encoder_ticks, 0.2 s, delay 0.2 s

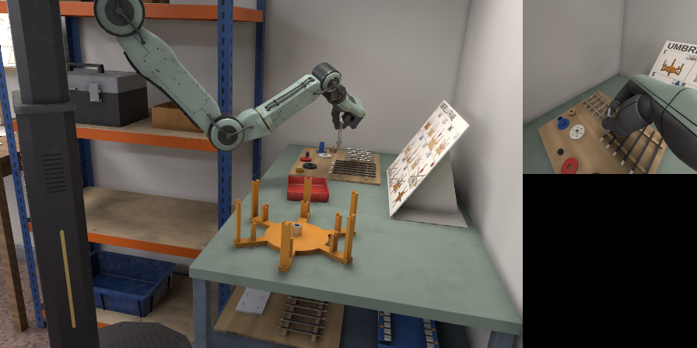R joints 13 35 88 25 -80 20, 796 -26 158, 17 53 -83, 96 -28 1, 0, tips 19 46 148, 22 69 150, 8 54 75, -14 52 68. Torso joints 620. Base. Camera -175 -1171 470, 47 82 -32, 87 -49 3
2198,2443,3052,2331,1138,2275,0,19,46,148,22,69,150,8,54,75,-14,52,68,620,0,0,2048

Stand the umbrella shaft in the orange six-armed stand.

2336,2375,3171,2404,1062,2242,0,23,61,143,24,54,144,8,54,75,-14,52,68,620,0,0,2048
